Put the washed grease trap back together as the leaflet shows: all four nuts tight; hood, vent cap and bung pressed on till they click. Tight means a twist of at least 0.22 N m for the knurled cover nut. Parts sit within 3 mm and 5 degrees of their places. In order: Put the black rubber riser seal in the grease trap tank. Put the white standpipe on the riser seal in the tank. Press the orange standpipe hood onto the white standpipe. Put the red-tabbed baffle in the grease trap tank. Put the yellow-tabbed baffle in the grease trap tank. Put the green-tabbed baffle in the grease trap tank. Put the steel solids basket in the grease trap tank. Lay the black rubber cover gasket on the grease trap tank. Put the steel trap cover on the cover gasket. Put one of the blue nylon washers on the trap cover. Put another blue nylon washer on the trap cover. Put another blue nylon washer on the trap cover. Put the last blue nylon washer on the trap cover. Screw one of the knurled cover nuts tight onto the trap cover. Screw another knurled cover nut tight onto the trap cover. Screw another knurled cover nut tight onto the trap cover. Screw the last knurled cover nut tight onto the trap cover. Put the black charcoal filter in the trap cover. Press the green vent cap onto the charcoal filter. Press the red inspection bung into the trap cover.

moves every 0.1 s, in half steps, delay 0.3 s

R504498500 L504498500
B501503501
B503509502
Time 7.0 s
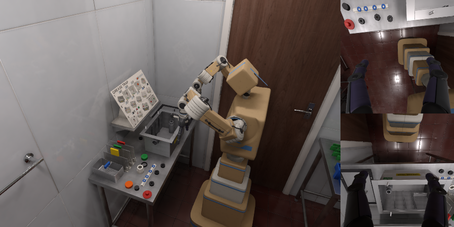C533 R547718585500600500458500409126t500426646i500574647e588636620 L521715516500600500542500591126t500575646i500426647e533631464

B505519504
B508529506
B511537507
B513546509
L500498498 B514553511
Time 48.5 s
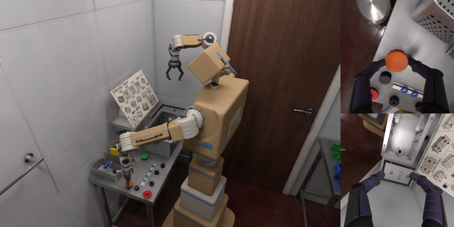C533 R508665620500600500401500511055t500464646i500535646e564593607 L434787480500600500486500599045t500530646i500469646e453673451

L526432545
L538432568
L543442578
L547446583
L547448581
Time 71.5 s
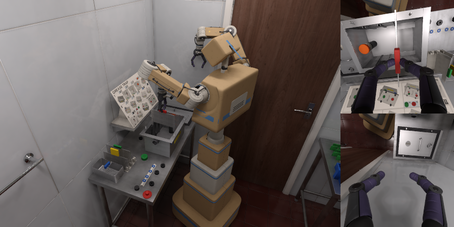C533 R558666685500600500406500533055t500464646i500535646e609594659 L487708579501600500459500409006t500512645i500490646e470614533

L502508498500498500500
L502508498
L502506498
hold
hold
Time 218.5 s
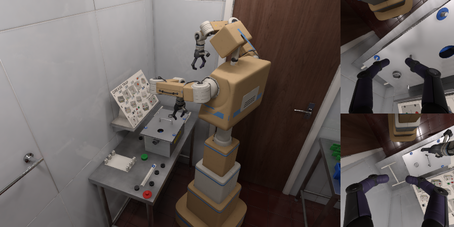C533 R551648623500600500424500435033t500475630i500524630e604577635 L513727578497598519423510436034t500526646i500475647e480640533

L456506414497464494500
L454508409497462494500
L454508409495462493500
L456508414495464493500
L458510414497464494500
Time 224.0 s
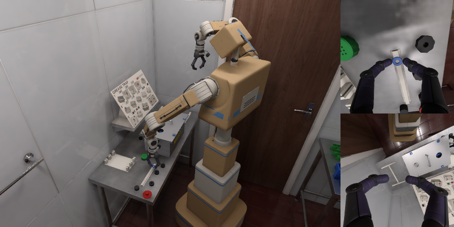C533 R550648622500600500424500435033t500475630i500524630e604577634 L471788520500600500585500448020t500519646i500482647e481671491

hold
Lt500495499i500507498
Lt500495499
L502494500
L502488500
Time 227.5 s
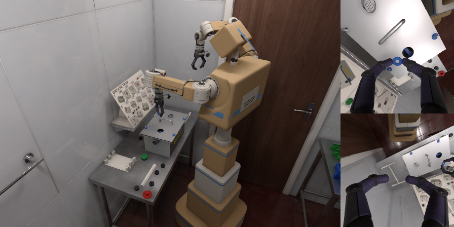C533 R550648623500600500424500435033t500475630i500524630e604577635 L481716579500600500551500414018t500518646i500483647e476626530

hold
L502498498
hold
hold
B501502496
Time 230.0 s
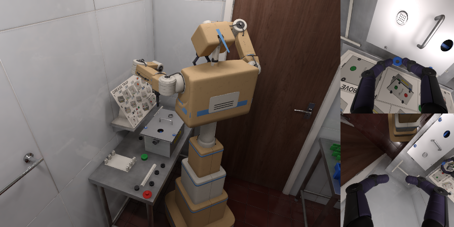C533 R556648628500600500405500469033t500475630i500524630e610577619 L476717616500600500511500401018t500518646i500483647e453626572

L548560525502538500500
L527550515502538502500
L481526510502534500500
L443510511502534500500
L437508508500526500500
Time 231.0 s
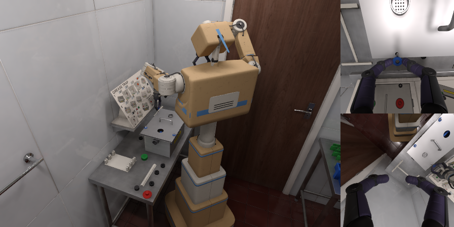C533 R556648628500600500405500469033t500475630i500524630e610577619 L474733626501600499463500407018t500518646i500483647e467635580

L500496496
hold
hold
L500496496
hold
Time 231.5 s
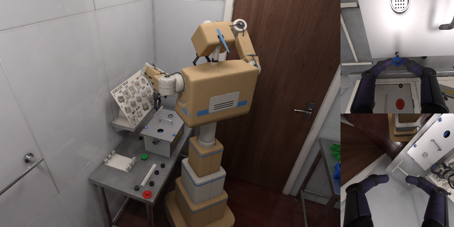C533 R557648628500600500405500469033t500475630i500524630e610577619 L474733626500600500463500407018t500518646i500483647e466635580

hold
hold
L502506496
L503516494
L503520494
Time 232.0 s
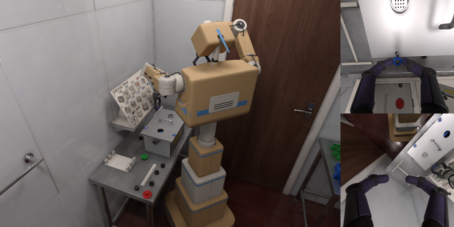C533 R557648628500600500405500469033t500475630i500524630e610577619 L474733626500600500463500407018t500518646i500483647e466635580

L503518494
L504512496
L502508496
L502506496
L502506496
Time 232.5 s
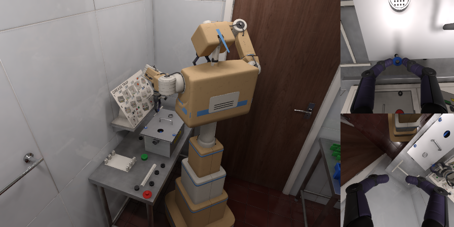C533 R557648628500600500405500469033t500475630i500524630e610577619 L474738626500600499463500407018t500518646i500483647e468638580

hold
hold
hold
Lt500497499i500503499
Lt500501500i500501500
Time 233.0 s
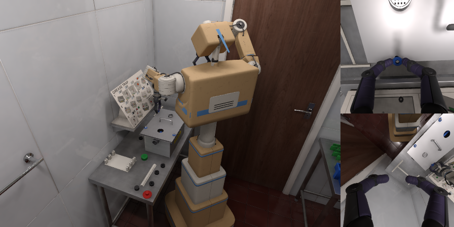C533 R557648628500600500405500469033t500475630i500524630e610577619 L475740626500600500463500407018t500518646i500483647e468640580

Lt500502500i500498500
Lt500504500i500496500
Lt500508500i500491500
Lt500506499i500492499
Li500495499
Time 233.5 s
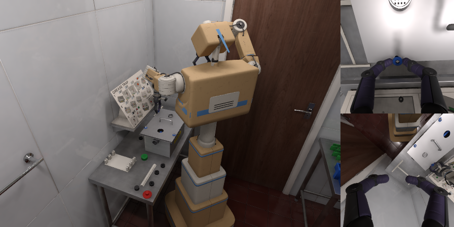C533 R557648628500600500405500469033t500475630i500524630e610577619 L475740626500600500463500407022t500520647i500481647e468640580

hold
Lt500499500
hold
L500482496
L500458496
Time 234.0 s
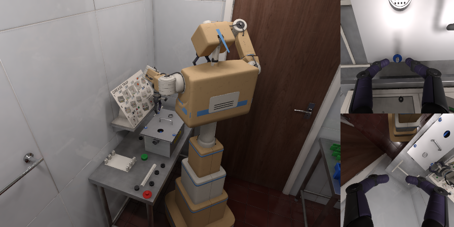C533 R557648628500600500405500469033t500475630i500524630e610577619 L475740626500600500463500407035t500526646i500475646e468640580

L504454478
L511468447e453466482
L510488419
L501506402
L488512396
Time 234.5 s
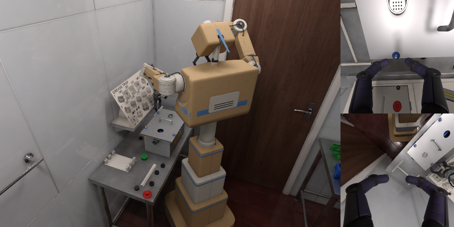C533 R557648629500600500405500469033t500475630i500524630e610577619 L475733622500600500463500407034t500525646i500474646e461633577

L475506397
L471496399e439490442
L471492399
L483492400
L501496402
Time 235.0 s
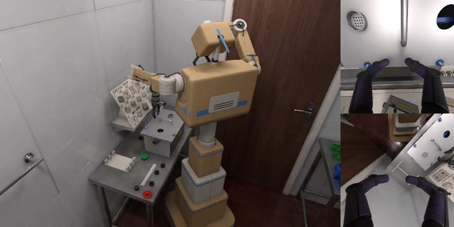C533 R556648628500600500405500469033t500475630i500524630e610577619 L471734596500600500463500407034t500525646i500474646e443632563

L514498417
L517498441
L513498467
hold
hold
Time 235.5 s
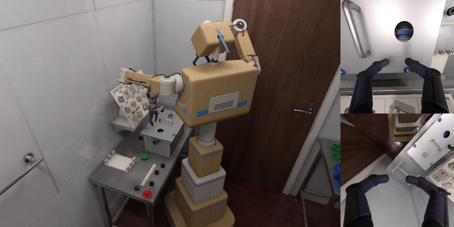C533 R556648628500600500405500469033t500475630i500524630e610577619 L471733574500600500463500407034t500525646i500474646e434632551

hold
L504496498
hold
B498502499
B490507499
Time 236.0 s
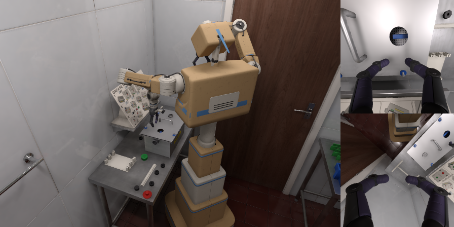C533 R556648628500600500405500469033t500475630i500524630e610577619 L471734572500600500463500407034t500525646i500474646e434632550

B479513500
L501496492502500500500 B468520500
B459525500
L499498492 B454528500
B451530500
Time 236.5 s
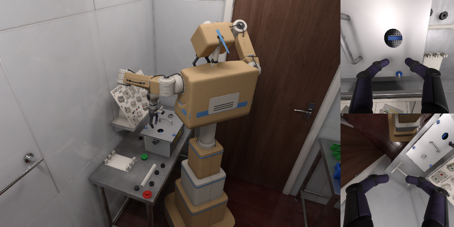C533 R555648620500600500405500469033t500475630i500524630e609577609 L470733564500600500463500407034t500525646i500474646e432632541

B453529500
B457527501
B464523501
B472517500
B483510500
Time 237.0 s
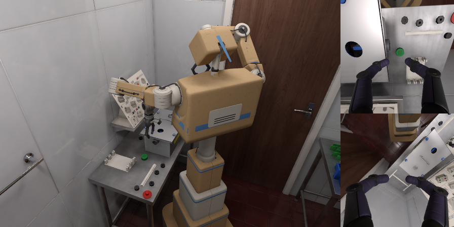C533 R550648591500600500405500469033t500475630i500524630e604577582 L466733535500600500463500407034t500525646i500474646e428632514

hold
hold
hold
hold
hold
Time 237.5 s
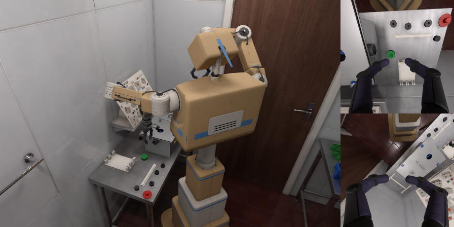C533 R549648583500600500405500469033t500475630i500524630e603577573 L465733527500600500463500407034t500525646i500474646e427632505

hold
hold
hold
hold
hold
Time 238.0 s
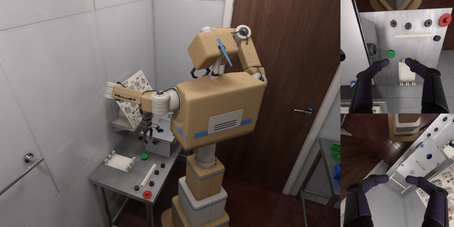C533 R549648582500600500405500469033t500475630i500524630e603577573 L464733526500600500463500407034t500525646i500474646e427632504

L506498480t500506500i500495500
L509506463
L515534445i500495500
L516560435
L515570427e494572459
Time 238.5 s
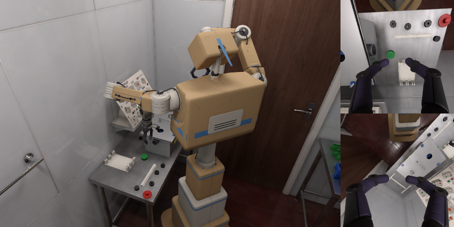C533 R549648583500600500405500469033t500475630i500524630e603577573 L465734523500600500463500407041t500529646i500471646e426633503

L515566421e493572447
L514562415e492568433
L514558411e495558429
L514558411e497550425
L514558417e499544422
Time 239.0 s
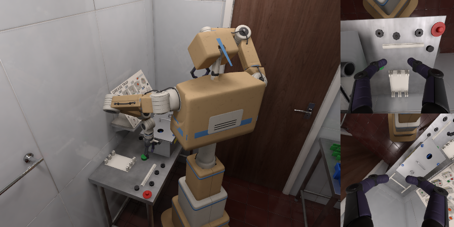C533 R549648582500600500405500469033t500475630i500524630e603577573 L469751505500600500463500407046t500531646i500469646e425650492

L511562425e506542430
L508566438502502500500e511540443
L505556462e514534459
L506542482e512526477
L504520496
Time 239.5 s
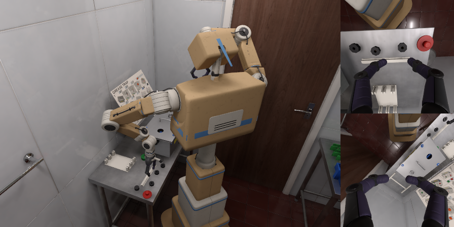C533 R549648582500600500405500469033t500475630i500524630e603577573 L471768484500600499463499407046t500531646i500469646e426663475

hold
hold
hold
L502498498
hold
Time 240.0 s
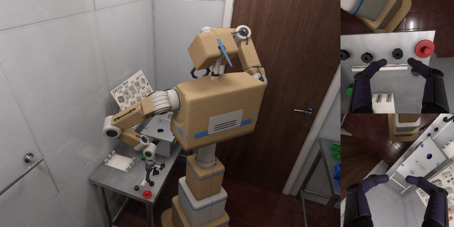C533 R549648583500600500405500469033t500475630i500524630e603577573 L471774482500600500462500407046t500531646i500469646e428666472

L502508498
L500526498
L500540498
L500544498
L502540498
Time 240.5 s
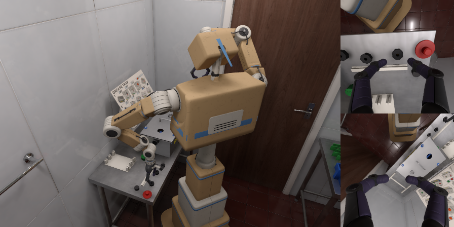C533 R549648582500600500405500469033t500475630i500524630e603577573 L471777482500600500462500407046t500531646i500469646e429668472

L502530498
L502518498
hold
hold
hold
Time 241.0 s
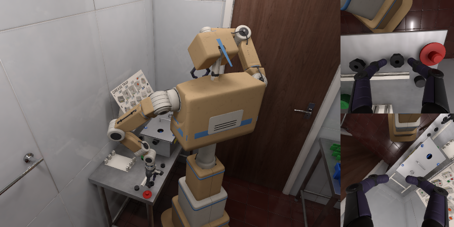C533 R549648582500600500405500469033t500475630i500524630e603577573 L471787482500600500462500407046t500531646i500469646e433673474

hold
L502498500
hold
hold
hold
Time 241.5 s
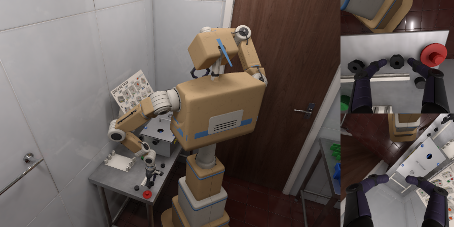C533 R549648582500600500405500469033t500475630i500524630e603577573 L471787482500600500462500407046t500531646i500469646e433673474

Lt500495500i500505500
L502498500
hold
Lt500495500i500505500
Li500505500
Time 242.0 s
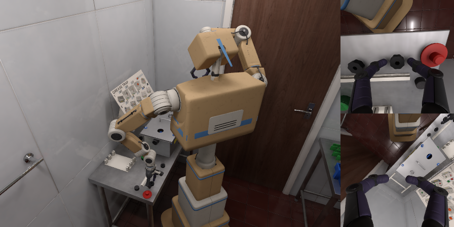C533 R549648582500600500405500469033t500475630i500524630e603577573 L471787482500600500462500407039t500528646i500472646e433673474

Lt500496500
Lt500495500i500505500
Lt500497499i500505499
Lt500492497i500512496
Lt500488495i500519493
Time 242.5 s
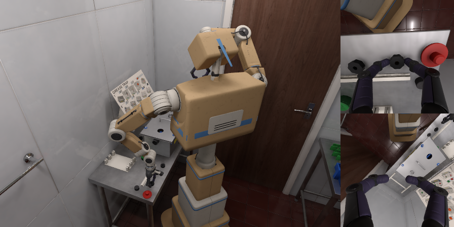C533 R549648582500600500405500469033t500475630i500524630e603577573 L471787482500600500462500407030t500523646i500476647e433673474

Li500519493
Lt500487496i500520493
L502496498t500488496
L502492498
L502478502
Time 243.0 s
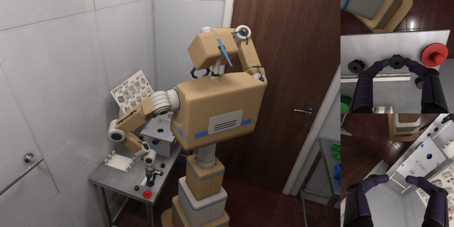C533 R549648582500600500405500469033t500475630i500524630e603577573 L471787482500600500462500407027t500522645i500478646e433673474

L501458506
L498440522e477464510
L490430547
L484428569
L483432579
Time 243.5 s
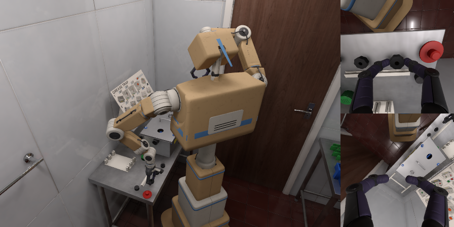C533 R549648582500600500405500469033t500475630i500524630e603577573 L470778485500600501462501407027t500522645i500478646e430669474

L482434583
L482436585
L480438587
L480438587e504462565
L480438589498498502500
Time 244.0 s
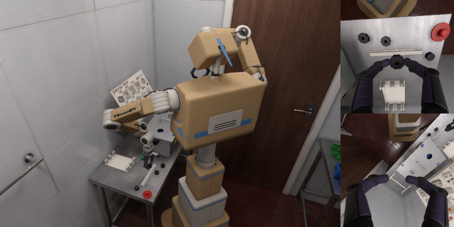C533 R549648583500600500405500469033t500475630i500524630e603577573 L466762504500600501462501407027t500522645i500478646e426659482

L482440589
L482442587
L480440589
L478442584
L478444584
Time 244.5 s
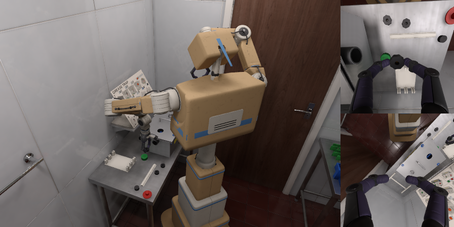C533 R549648583500600500405500469033t500475630i500524630e603577573 L460747527500600500463500407027t500522645i500478646e426649496

L480444589
L484446589
L494444588e536452564
L504440585e544444566
L508442585e554444567
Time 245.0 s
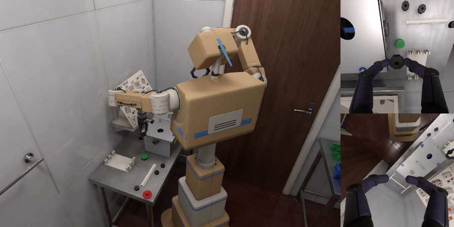C533 R549648582500600500405500469033t500475630i500524630e603577573 L454733550500600500463500407027t500522645i500478646e431641509

L512450585e566456568
L510472569e561474560
L508500545e548496543
L504516518
L502508504
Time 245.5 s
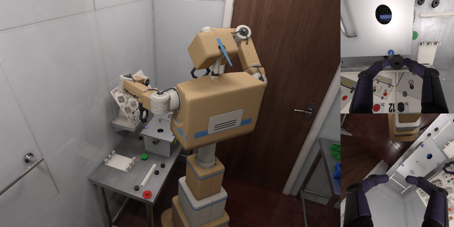C533 R549648583500600500405500469033t500475630i500524630e603577573 L455721574500600499463499407027t500522645i500478646e444629525

hold
hold
hold
hold
hold
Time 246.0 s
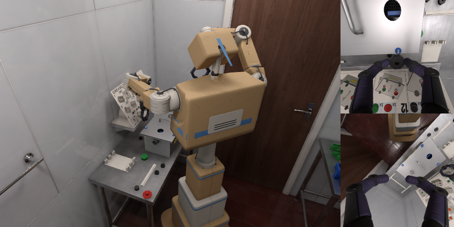C533 R549648582500600500405500469033t500475630i500524630e603577573 L455723575500600500463500407027t500522645i500478646e447630527

L503498494
hold
hold
hold
L502514496
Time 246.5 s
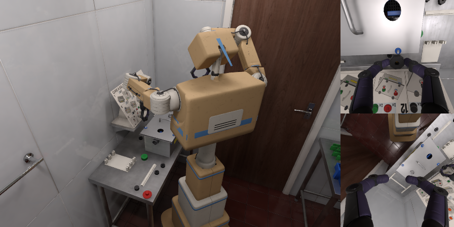C533 R549648583500600500405500469033t500475630i500524630e603577573 L455724575500600500463500407027t500522645i500478646e447630527

L500532496500500498500
L498542496
L498540496
L500530496
L502520496
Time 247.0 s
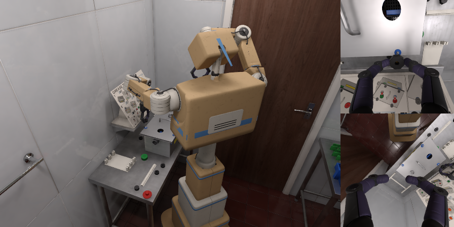C533 R549648583500600500405500469033t500475630i500524630e603577573 L455730575501600500463500407027t500522645i500478646e448634527

L502516496
L502516496
L502514496
L502512496
L502506496
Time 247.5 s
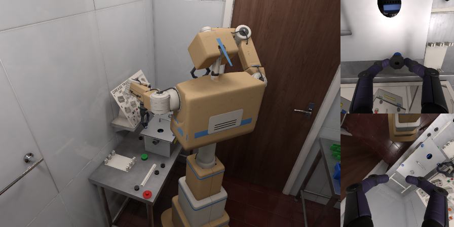C533 R549648583500600500405500469033t500475630i500524630e603577573 L455737575501600500463500407027t500522645i500478646e450639528

hold
hold
L514500481505500514500t500494498i500510497
L523500468509500529500t500500499i500501500
L530500455511502533500t500503500i500499500
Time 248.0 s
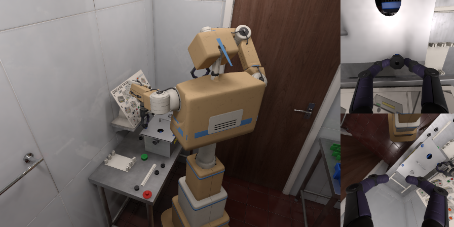C533 R549648582500600500405500469033t500475630i500524630e603577573 L455739574501600500463500407027t500522645i500478646e450640528

L526498458513500535500t500506501i500499500
L522498496515500536500
L512500539515500536500e580512546
L482500563515500536500t500502501
L454498560513500533500i500499500
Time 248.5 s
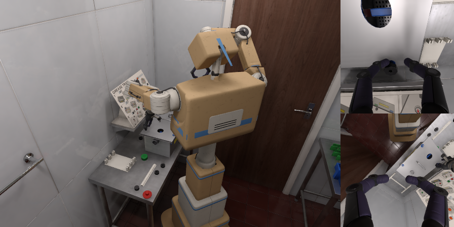C533 R549648582500600500405500469033t500475630i500524630e603577573 L460739569473596511463500407033t500524645i500475647e451640528

L450496517510500523500
L475496472t500492499
L520496438t500494499
L558496435t500499499
L558498477
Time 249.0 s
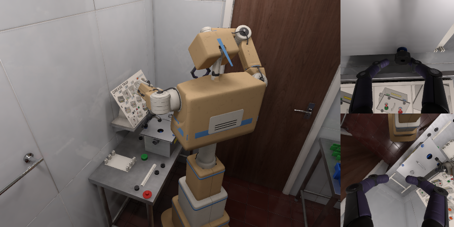C533 R549648583500600500405500469033t500475630i500524630e603577573 L452739574452586519463500407036t500527646i500474647e459643533

L527498529t500501500i500508498
L480498560i500503499e529496513
L446498557i500501500
L444496517502502500500t500499500
L468498473t500491499
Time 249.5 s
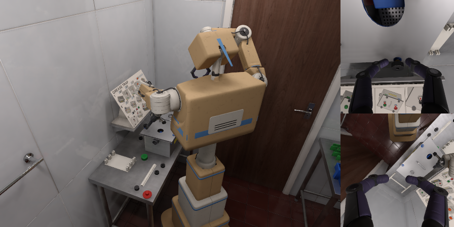C533 R550648582500600500405500469033t500475630i500524630e603577573 L459739575452586518463499407037t500528646i500474646e464644534

L520498438
L560496433t500499500
L560496477
L527496529i500509498
L480498560i500503500
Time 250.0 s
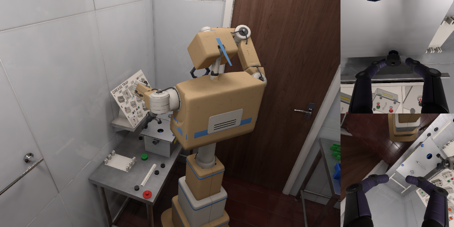C533 R549648583500600500405500469033t500475630i500524630e603577573 L457739570453586520462501407043t500526646i500466648e459644532

L444498559i500501500e506492505
L444496515
L470498473t500492499
L520498438t500495499
L560496435t500499500
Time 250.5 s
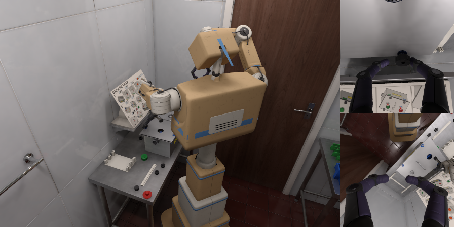C533 R549648583500600500405500469033t500475630i500524630e603577573 L452739578452586518463499407039t500530647i500474647e462643534

L560496477
L528496527i500509498
L480498560i500503499
L444498557
L442496517
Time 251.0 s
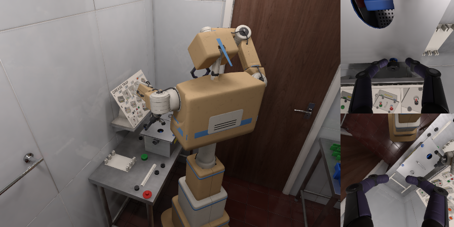C533 R550648582500600500405500469033t500475630i500524630e603577573 L460739574452586519463500407036t500526646i500474646e463644534

L468498473t500491498e463486487
L520498438t500495499
L560496435t500499500
L560498477
L530498527t500501500i500509499
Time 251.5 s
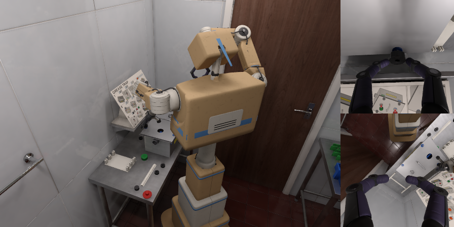C533 R549648583500600500405500469033t500475630i500524630e603577573 L454739572453586520463501407042t500526646i500467648e458643532

L481496558i500503500
L446498559
L442496517i500499500
L468498473t500491499
L520498438e479494492
